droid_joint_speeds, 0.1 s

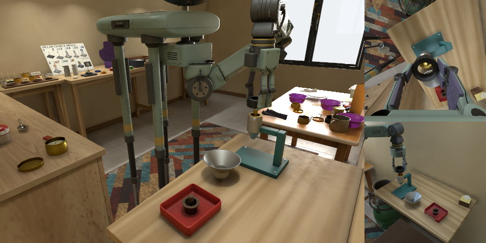R joints -45 119 61 113 52 101 -144, 552 -147 212, 0 0 -100, 90 -44 0, 54. Torso joints 518. Camera 814 -797 417, -60 70 -38, 76 65 -2

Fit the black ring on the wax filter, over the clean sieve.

[0.04, -0.11, 0.03, 0.06, 0.10, 0.01, -0.06, 0.64, -0.014]
